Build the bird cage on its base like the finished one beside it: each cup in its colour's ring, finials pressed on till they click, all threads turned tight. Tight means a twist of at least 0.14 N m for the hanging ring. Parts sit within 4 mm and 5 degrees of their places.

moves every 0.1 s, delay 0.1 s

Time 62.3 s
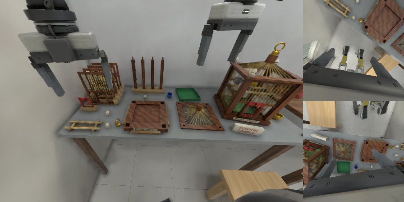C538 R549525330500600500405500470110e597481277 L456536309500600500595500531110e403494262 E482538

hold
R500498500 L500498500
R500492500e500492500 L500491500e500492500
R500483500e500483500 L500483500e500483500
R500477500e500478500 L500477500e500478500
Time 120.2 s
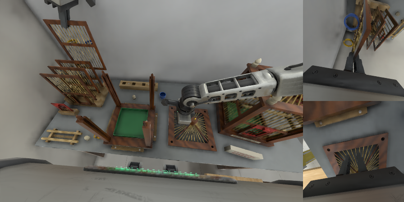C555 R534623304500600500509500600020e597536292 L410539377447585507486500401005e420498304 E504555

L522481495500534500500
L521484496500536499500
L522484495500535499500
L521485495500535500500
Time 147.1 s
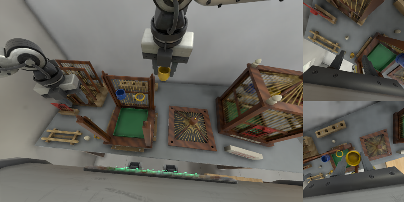C555 R504558318506596526598500479041e569500299 L422590310500600500597500525054e372526259 E504555

R455540504500504501500
R470544508
R484544511500501501500
R494536510
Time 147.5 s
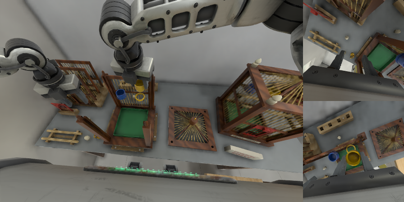C555 R488573319507596525597499474041e555507303 L422590310500600500597500525054e372526259 E504555

R498527508
R500516505
R501509503
R501504502
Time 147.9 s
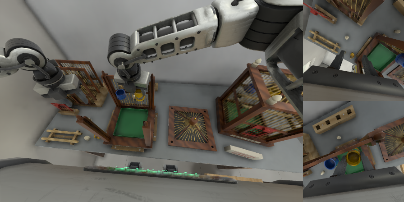C555 R486586323507597525597500474041e551514305 L422590311500600500597500525054e372526259 E504555

R501502501
hold
R500500500
hold
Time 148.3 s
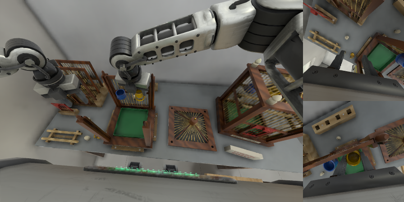C555 R486587324507597525597500474041e552515305 L422590311500600500597500525054e372526259 E504555

hold
R500500500
R500502501499500500500
R500505501
R500506501499500500500
R500505501
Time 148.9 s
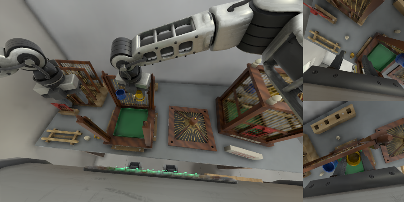C555 R486588324507597524597500474041e551515305 L422590310500600500597500525054e372526259 E504555

R500505500
R500506500
R500506500
R500505500
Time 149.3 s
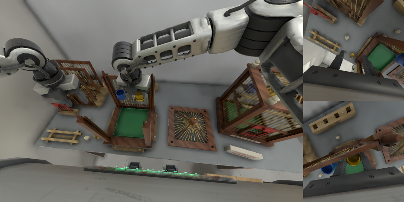C555 R486591324507597524597500474041e551517305 L422590311500600500597500525054e372526259 E504555

R500505500
R500504500
hold
R500501499
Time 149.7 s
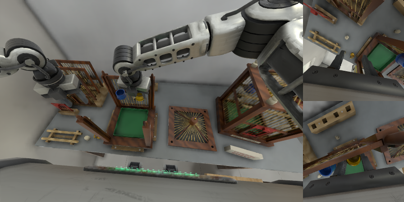C555 R486593324507597524597500474041e551518305 L422590311500600500597500525054e372526259 E504555

hold
hold
R500501500500500500513 L500500500500500500472
hold
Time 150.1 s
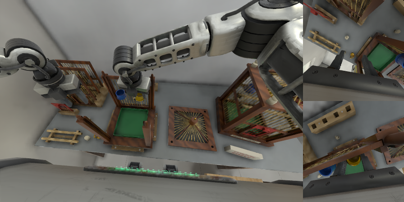C555 R486593324507597524597500474041e551518305 L422590311500600500597500525054e372526259 E504555

hold
hold
R500498500 L500499500500499500500
R500485497 L498487506500494500500
R500468492499500500500 L496472515500488500500
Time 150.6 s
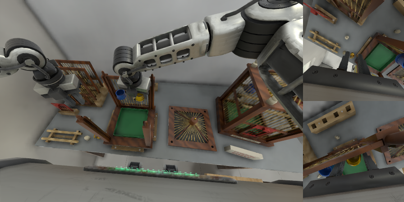C555 R486592324507597524597500474054e551517305 L422589311500600500596500527026e372526259 E504555

R509457489498500501500 L492464529500480500500
R522455488497500501500e527472494 L488464543500472500500e510485526
R540466491496500501500 L486468552500467500500e514482532
R555481493496500501500 L484473555500465500500
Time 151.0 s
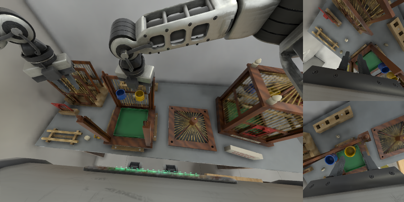C555 R490576320506597522597500474054e558509304 L418576323500600500585500552026e375522265 E504555

R564495496495500501500 L484480557500464500500
R566503498494500501500 L484486558500464501500
R565509499494500501500 L484495557500467501500
R564513499494500501500 L484502555500471501500
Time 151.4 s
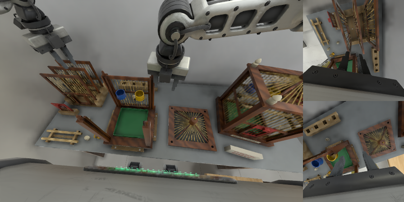C555 R519572317503599514597501474054e591509294 L411565350501600499540500591026e387515285 E504555

R563516500494500501500 L487514544501477501500
R563518501494500500500e545513465 L491527530501484501500
R562520501495501500500e538512464 L494534515501491501500
R561522502495501501500 L497535505
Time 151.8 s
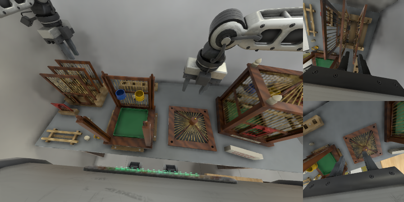C555 R544578317501600506597500474054e607514283 L406571366500600499512501599026e396517295 E504555

R554522501496500501500 L499526501
R543519501497500500500 L500514500
R527513501
R512507500 L499502500
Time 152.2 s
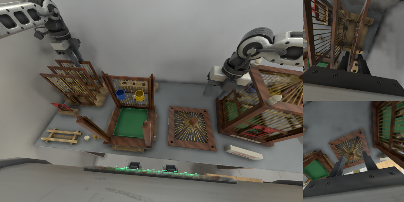C555 R567587318500600500596500473054e619520269 L406581368500600500509500600026e396522296 E504555

R504502500
hold
hold
L500500500500500500474
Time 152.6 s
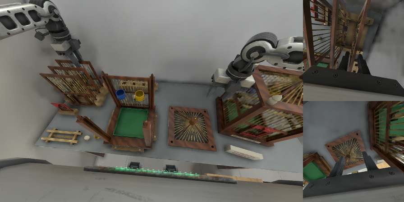C555 R570589318500600500596500473054e620521267 L405582368500600500509500600026e396522296 E504555

hold
hold
hold
hold
L500490499
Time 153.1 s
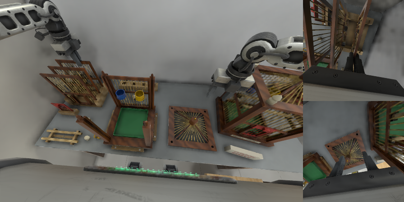C555 R570589318500600500596500473054e620521267 L405582368500600500509500600005e396522296 E504555

L500476499500499499500
L500466499
L500463500
R500501500 L503461500e505481501
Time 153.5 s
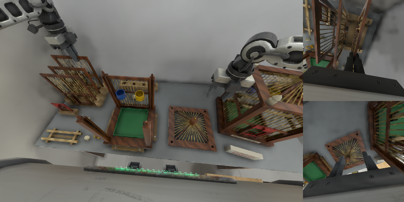C555 R570589318500600500596500473054e620521267 L405573367501600500509500600005e396519296 E504555

L506460500
L515455499
R500500500 L524448498
L530444497
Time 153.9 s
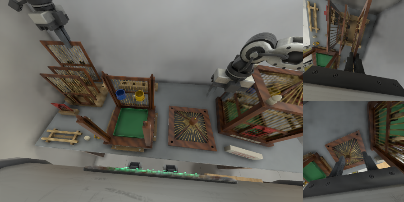C555 R570589318500600500596500473054e620521268 L409555367501600500508500600005e399511296 E504555

L531443497
L532444496500496500500
L534446493500491500500
L538452486500485500500e522472498
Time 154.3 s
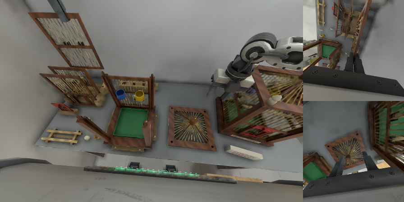C555 R570589318500600500596500473054e620521268 L422531366501600500506500600005e409500299 E504555

L542458479500479500500e517467490
L545464473500474500500e514465484
L548469469500471500500e512469483
L549474467500469500500e512471482
